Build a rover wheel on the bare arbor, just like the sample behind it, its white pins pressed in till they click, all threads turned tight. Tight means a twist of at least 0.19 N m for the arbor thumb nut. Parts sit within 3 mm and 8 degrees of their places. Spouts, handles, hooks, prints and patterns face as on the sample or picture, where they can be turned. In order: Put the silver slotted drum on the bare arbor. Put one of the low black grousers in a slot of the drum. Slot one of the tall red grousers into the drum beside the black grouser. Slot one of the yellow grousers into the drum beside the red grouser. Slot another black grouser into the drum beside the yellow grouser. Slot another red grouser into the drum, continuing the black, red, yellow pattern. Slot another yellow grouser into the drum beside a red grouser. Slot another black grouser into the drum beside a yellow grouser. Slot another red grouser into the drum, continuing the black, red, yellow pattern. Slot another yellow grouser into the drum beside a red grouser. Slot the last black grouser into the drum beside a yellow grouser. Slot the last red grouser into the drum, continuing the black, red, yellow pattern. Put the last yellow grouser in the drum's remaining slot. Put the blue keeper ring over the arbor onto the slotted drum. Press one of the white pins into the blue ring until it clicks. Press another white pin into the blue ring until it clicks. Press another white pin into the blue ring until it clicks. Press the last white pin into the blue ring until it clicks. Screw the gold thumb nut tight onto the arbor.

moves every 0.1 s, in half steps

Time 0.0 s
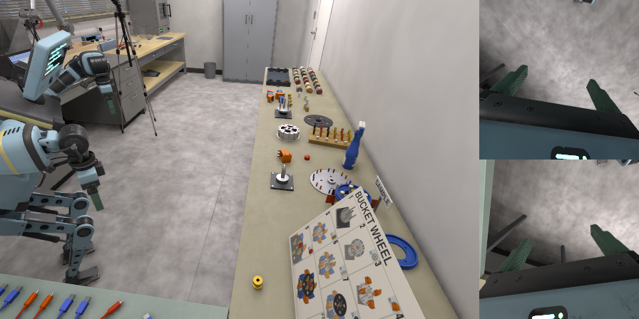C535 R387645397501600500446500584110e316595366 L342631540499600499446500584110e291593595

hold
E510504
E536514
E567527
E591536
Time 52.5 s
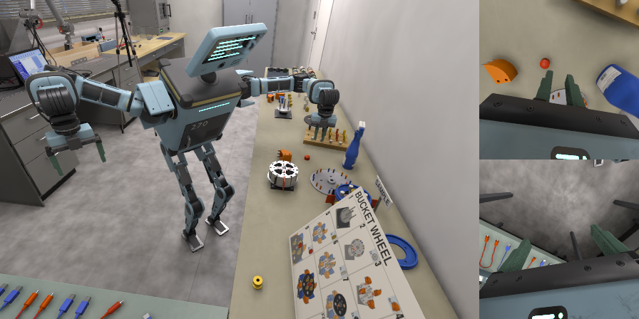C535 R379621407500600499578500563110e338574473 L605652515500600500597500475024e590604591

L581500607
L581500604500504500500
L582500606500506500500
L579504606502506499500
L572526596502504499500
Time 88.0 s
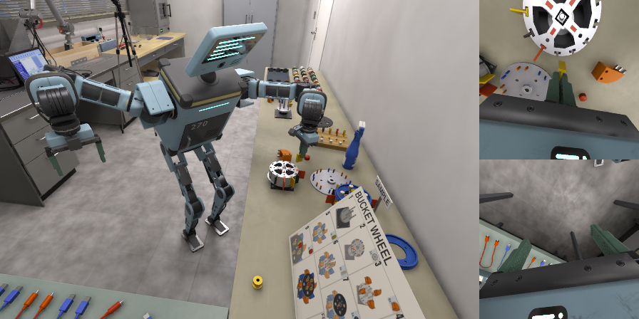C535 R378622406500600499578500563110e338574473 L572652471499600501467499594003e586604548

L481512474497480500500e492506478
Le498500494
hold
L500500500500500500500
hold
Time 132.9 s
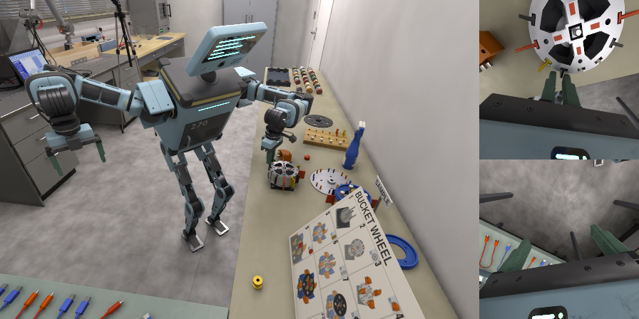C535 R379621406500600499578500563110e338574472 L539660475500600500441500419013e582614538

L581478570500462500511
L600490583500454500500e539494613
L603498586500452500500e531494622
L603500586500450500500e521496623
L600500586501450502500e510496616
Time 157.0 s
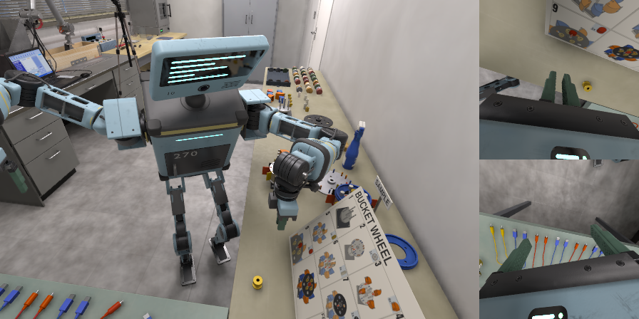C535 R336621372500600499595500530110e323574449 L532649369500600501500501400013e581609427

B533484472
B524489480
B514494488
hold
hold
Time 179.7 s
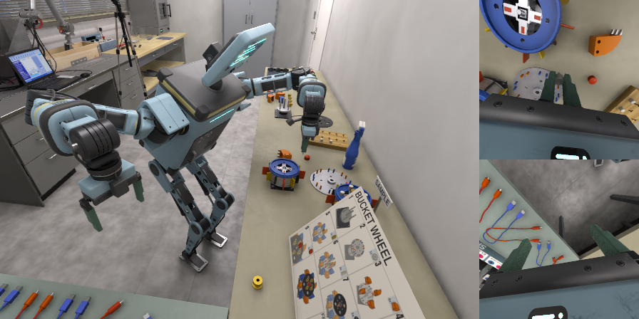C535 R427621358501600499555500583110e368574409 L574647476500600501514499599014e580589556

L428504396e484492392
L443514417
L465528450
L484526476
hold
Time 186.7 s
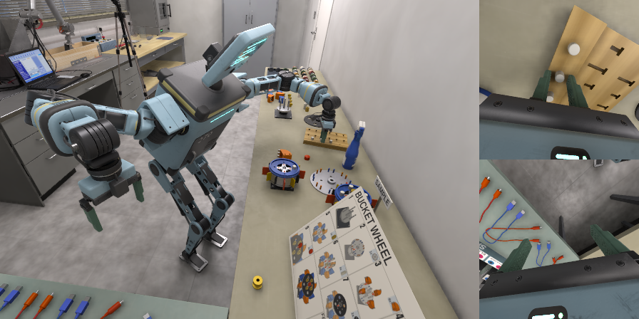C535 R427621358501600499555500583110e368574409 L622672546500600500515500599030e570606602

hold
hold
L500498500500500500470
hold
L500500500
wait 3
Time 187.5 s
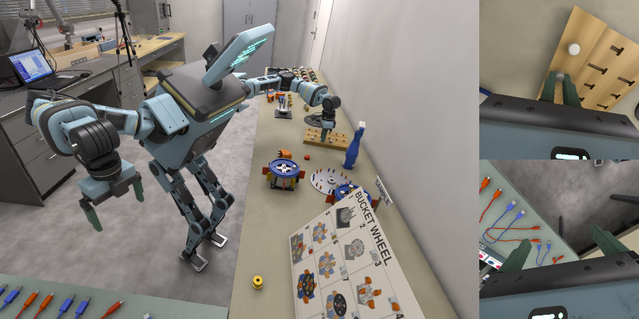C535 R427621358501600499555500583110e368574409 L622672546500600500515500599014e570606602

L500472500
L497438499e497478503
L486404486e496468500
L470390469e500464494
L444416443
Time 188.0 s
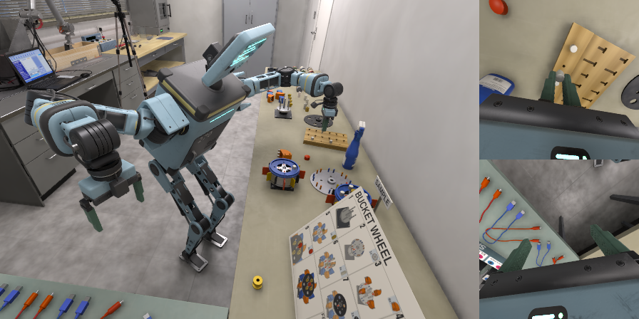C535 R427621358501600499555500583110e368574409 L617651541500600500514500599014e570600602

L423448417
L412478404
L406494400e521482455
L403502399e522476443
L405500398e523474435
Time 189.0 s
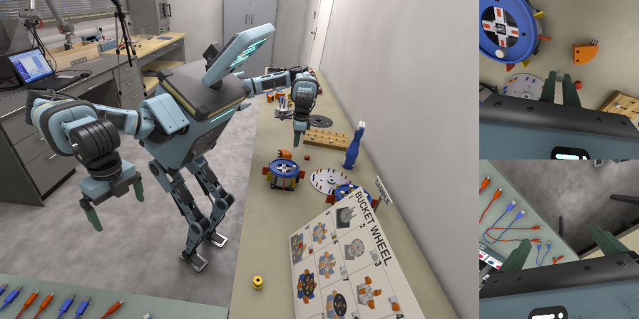C535 R427621358501600499555500583110e368574409 L566647488500600501514499599014e580589566

L406500400e494476384
L406502400
L412506406
L435520429
L461530457
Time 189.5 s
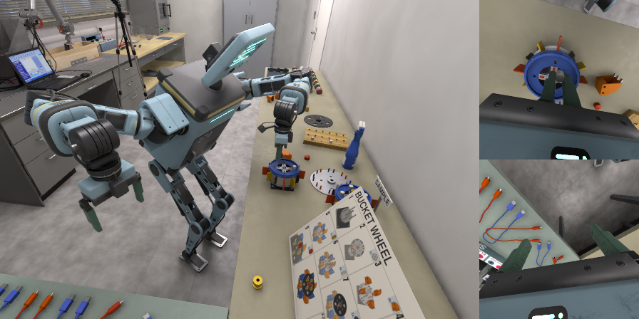C535 R427621358501600499555500583110e368574409 L544650464500600501514499599014e576586536

L484522483
hold
hold
L501500502
hold
L500504500
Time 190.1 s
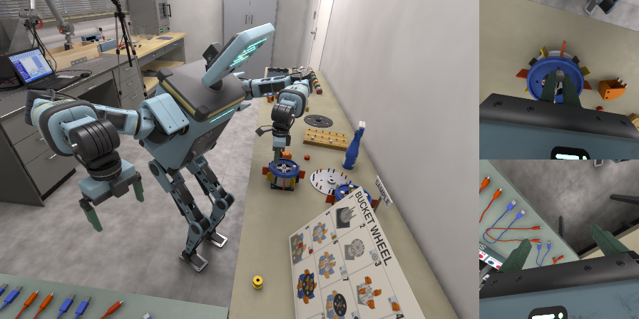C535 R427621358501600499555500583110e368574409 L543651463500600501514500599014e575587533

L499508498
L499512498
L500512500
L501510502
L501510502
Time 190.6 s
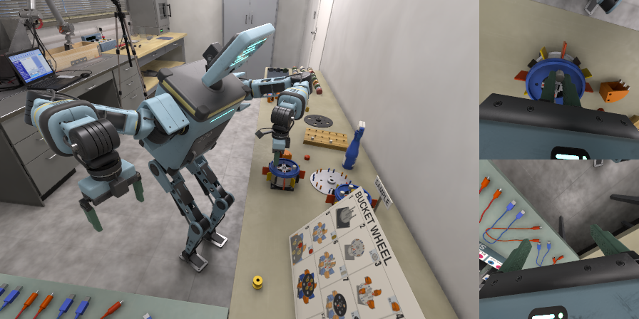C535 R427621358501600499555500583110e368574409 L543654463500600501514499599014e575589532

L500510500e499500498
L500512500e499500498
Le499500498
hold
hold
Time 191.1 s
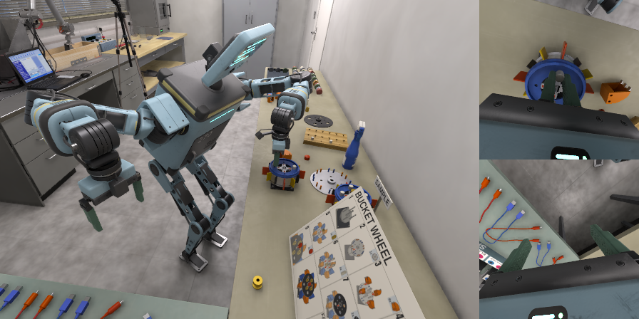C535 R427621358501600499555500583110e368574409 L543655463500600500514500599014e575588532

L500514500
L500520500
L500522500
L500520500
L500526500
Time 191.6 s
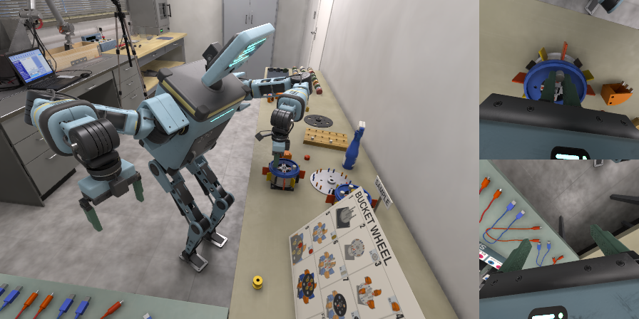C535 R427621358501600499555500583110e368574409 L543657463500600500514500599014e575589532

L500530500
L500536500
L500540500
hold
hold
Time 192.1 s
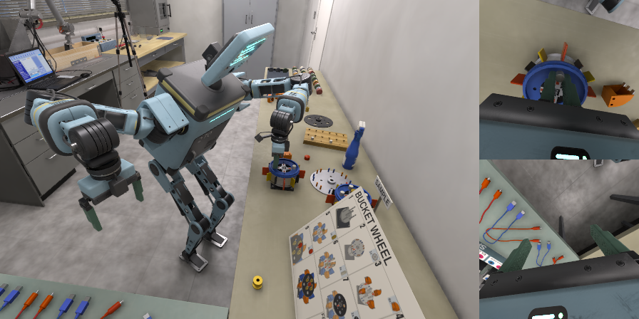C535 R426621359501600499555500583110e368574409 L543658463500600500514500599014e576590532

hold
L501516502
L501504502500500500510
L500500500500500500508
hold
hold
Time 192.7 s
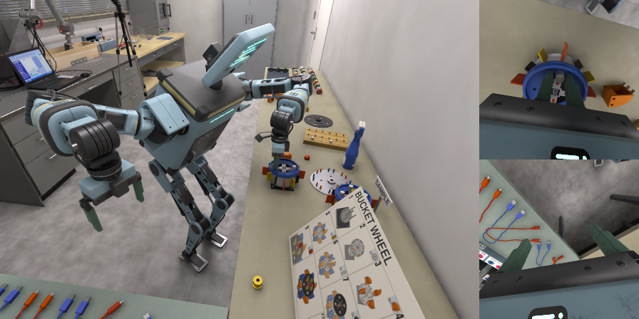C535 R427621358501600499555500583110e368574409 L543658463500600500514500599022e576590532

hold
hold
L507476508500502500500
L521456520500506500500
L554464549500514500500e514484566
L586482575500520500508e521496599
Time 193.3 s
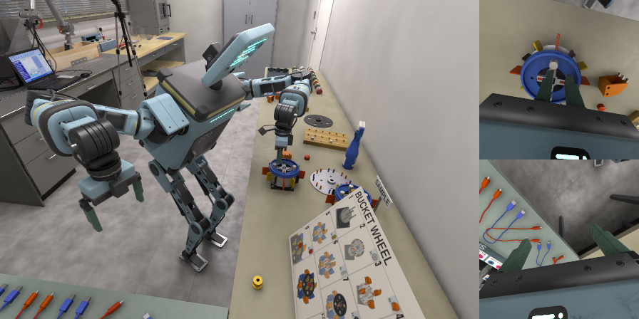C535 R427621358501600499555500583110e368574409 L549652468500600500520500598022e577587540

L601494591503524501500
L605498594502524499500
L602502592500524500500
L601500591500526500500e496520603
L604500592502526499500e489512591
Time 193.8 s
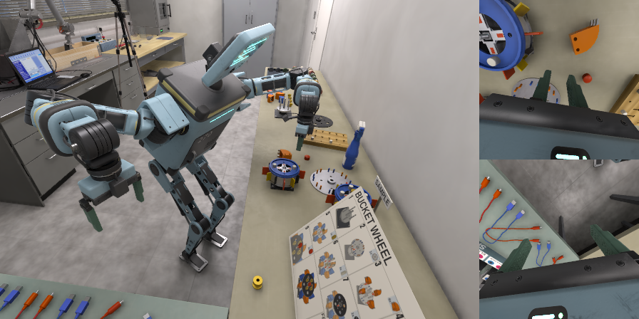C535 R427621358501600499555500583110e368574409 L577651493499600500541501591030e580593570

L604500592502524499500e485514581
L602502592502524499500e483518576
L602500592502526499500e482514563
L604500592500526500500
L602500592500526500500
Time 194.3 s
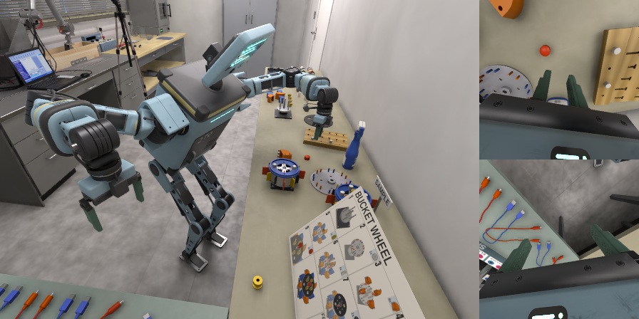C535 R427621358501600499555500583110e368574409 L605651518499600500561501579030e576597590

L601500591501526497500
L601506589501524497500e492506518
L590532578500522500500
L576558564500518500500
L545570538501512497500
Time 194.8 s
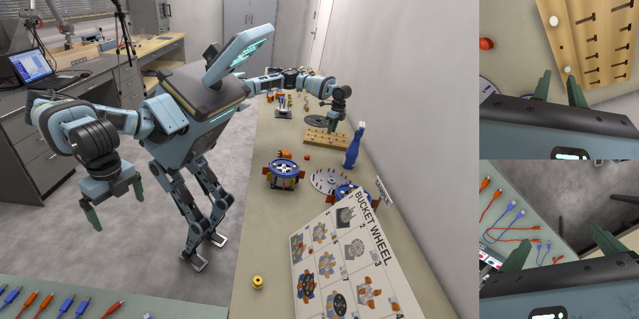C535 R427621358501600499555500583110e368574409 L630658541498600499576502564030e574601594

L519564514501506497500
L504538500
hold
hold
L499500498
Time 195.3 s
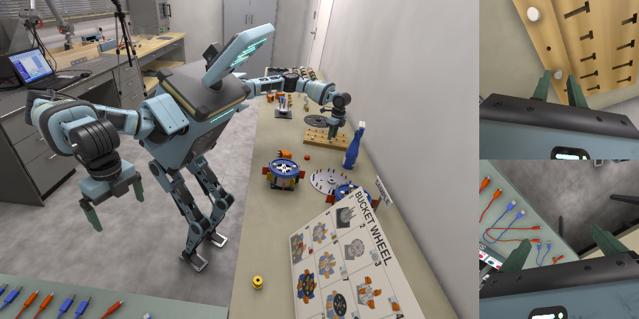C535 R427621358501600499555500583110e368574409 L633666543499600500578501562030e575604593

L499502498
L499512498
L501522497
L502526499
L500522500
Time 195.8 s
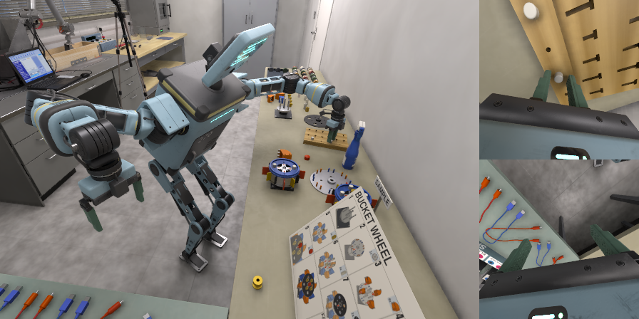C535 R427621358501600499555500583110e368574409 L633671543499600500578501563030e575606593

L500512500
hold
L500502500
hold
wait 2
L500500500500500500470
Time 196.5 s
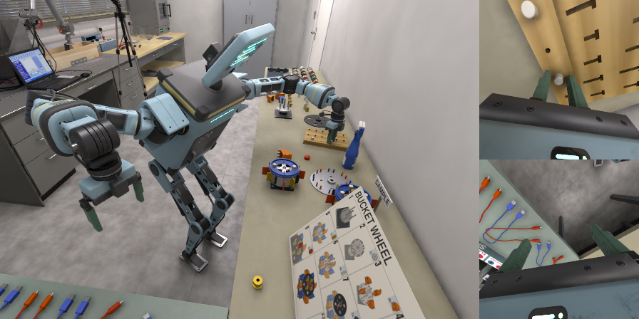C535 R427621358501600499555500583110e368574409 L633672543500600500578500563030e575606593

hold
hold
hold
hold
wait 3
L500472500e500482500
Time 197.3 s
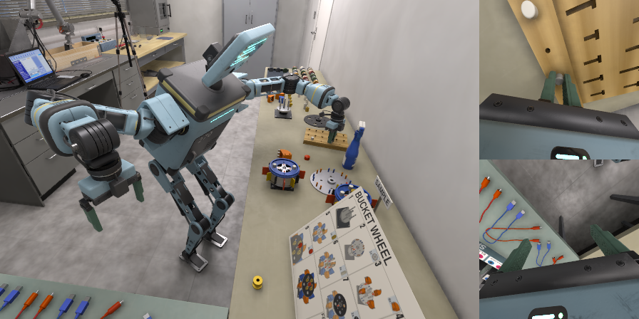C535 R427621358501600499555500583110e368574409 L633672543500600500578500563014e575606593

L497440499
L488410487500504500500
L477396475500506500500
L453412448500512500500
L430446423501520502500e504476483
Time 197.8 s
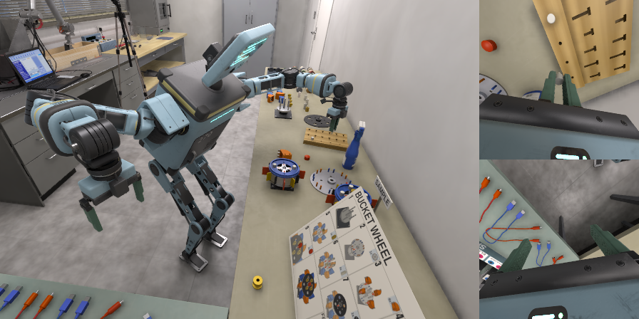C535 R427621358501600499555500583110e368574409 L627650536500600499581500558014e574599593

L418476408503524501500e508480473
L413492402500524500500e512484465
L413502402500524500500e513488458
L413502402500526500500e516490448
L413500402498526501500e516492439
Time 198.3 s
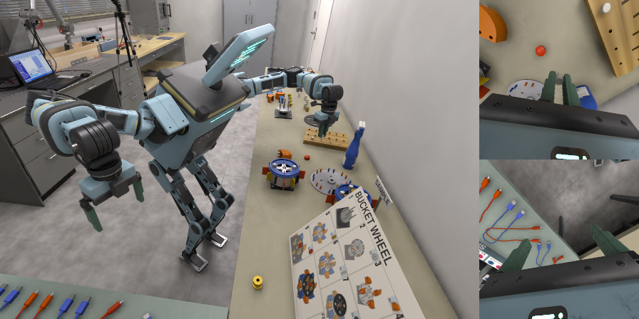C535 R427621358501600499555500583110e368574409 L604647511500600501593499538014e578595583

L412500400499526503500e515486429
L413502402501524502500e513486419
L413498402500524500500e509486415
L413500402498524501500e504490410
L413500402498526501500e499492401
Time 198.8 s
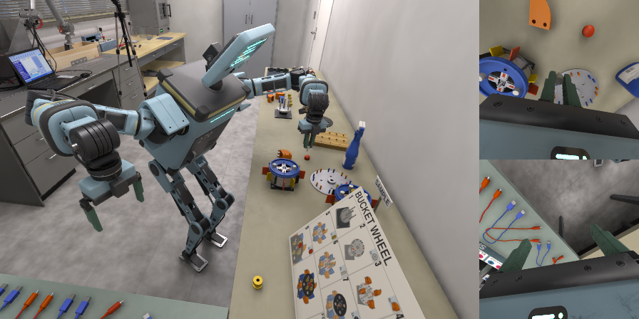C535 R427621358501600499555500583110e368574409 L580647483500600501599500515014e580591560

L413502402500526500500e492494395
L413500402500524500500e484494392
L413502403498524501500e477494395
L420508409498522501500e472498405
L441520435498516501500
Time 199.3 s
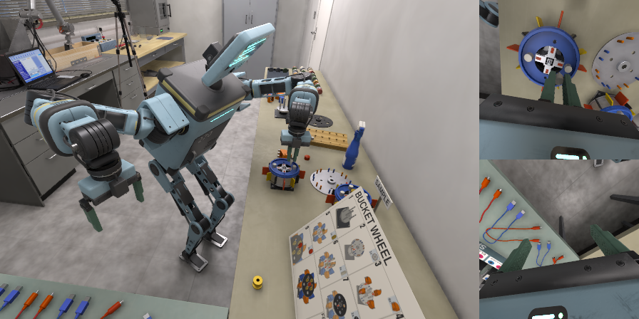C535 R427621358501600499555500583110e368574409 L556648457500600501600500492014e575589532

L465528462500510500500
L487520484
L498508496498502501500
hold
hold
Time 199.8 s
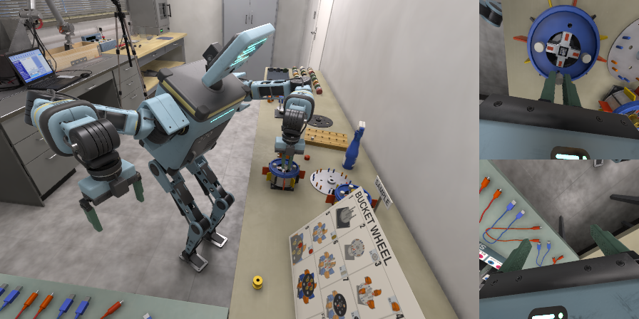C535 R427621358501600499555500583110e368574409 L552652452500600500599500487014e574592526

L500500500
L500504500
L498508501
L498510501
L500510500
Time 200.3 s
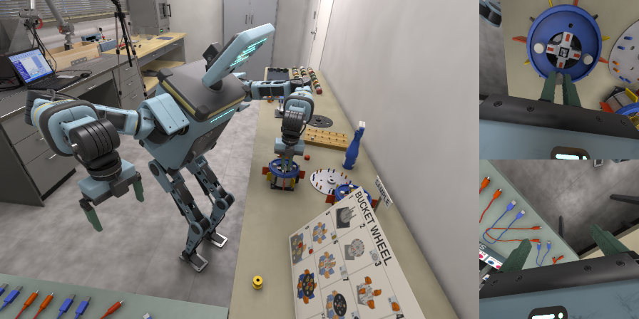C535 R427621358501600499555500583110e368574409 L552654452500600500599500487014e574593526

L500510500
L500510500
L500512500
L500512500
hold
hold
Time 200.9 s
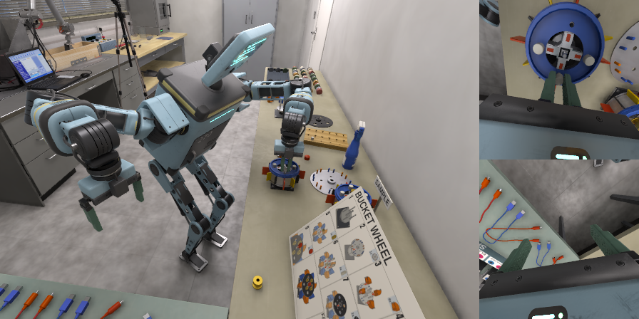C535 R427621358501600499555500583110e368574409 L552655452500600500599500487014e574594526

L500516500
L500522500
L501526502
L501522502
L501526502
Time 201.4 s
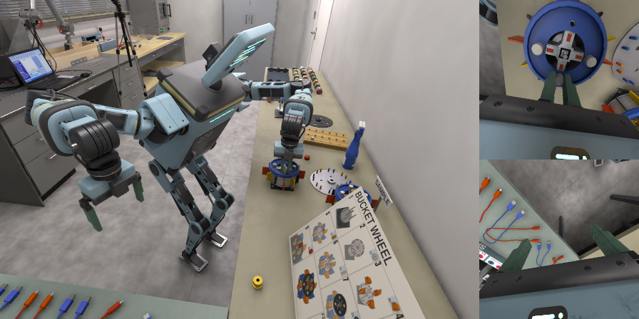C535 R427621358501600499555500583110e368574409 L551657452500600499599500487014e574595526

L501532502
L502536504
L502540504
L502540504
hold
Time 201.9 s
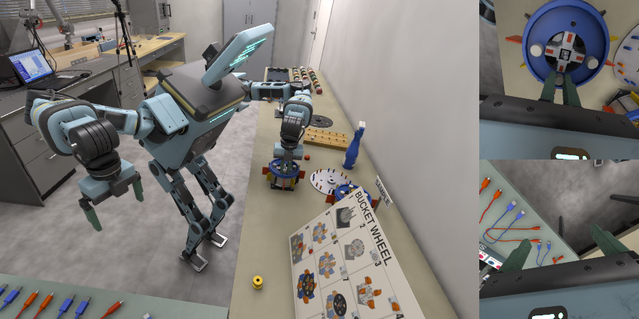C535 R426621358501600499555500583110e368574409 L551658452500600499599500487014e574596526

hold
L502516504
L502504504503500501510e499496498
L502500504503500501508e497492497
L500498500502500499500
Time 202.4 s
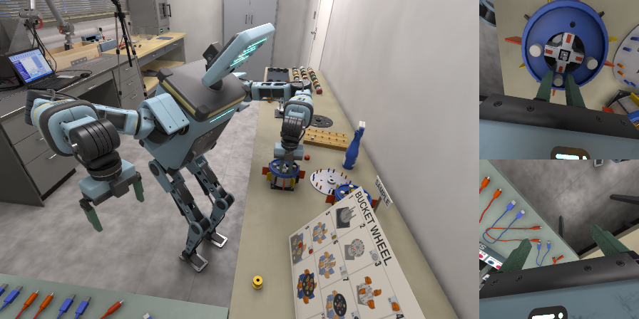C535 R427621358501600499555500583110e368574409 L552659452499600500599501487022e574595526

hold
L500498500
hold
hold
hold
L503478507
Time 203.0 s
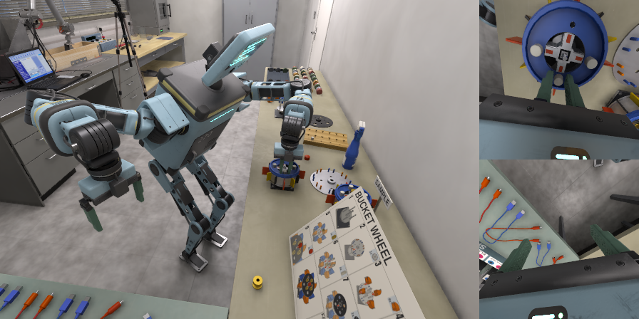C535 R427621358501600499555500583110e368574409 L552658452500600501599500487022e574595525

L513458521
L533462556
L555480592500500500508e530490600
L567494611e528498618
L568500615e520502624
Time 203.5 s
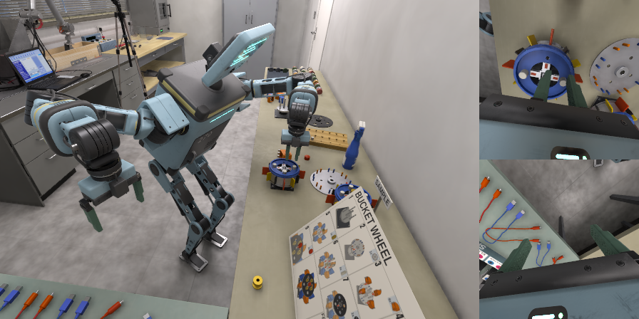C535 R427621358501600499555500583110e368574409 L562651470500600500599500487030e579592545

L567500613
L567498611
L567500613
L568502615e484516614
L565502614e476512605
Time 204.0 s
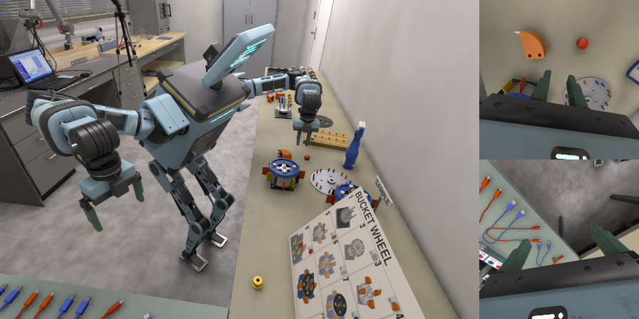C535 R427621358501600499555500583110e368574409 L581651501500600500599500487030e579596578

L565500614e469512599
L567500613e465520594
L569500612e462518582
L567502613
L564506610
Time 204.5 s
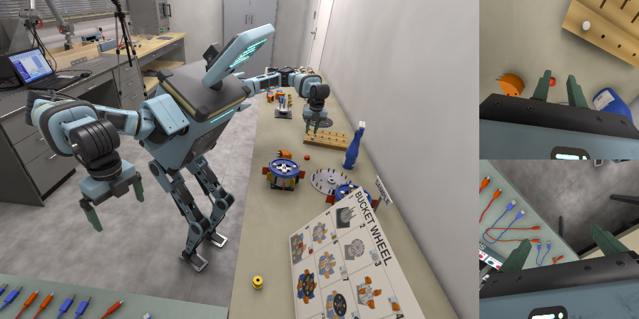C535 R427621358501600499555500583110e368574409 L599651532499600500599501487030e569600603

L557532598
L547562578
L530572546
L512560519
L503534503
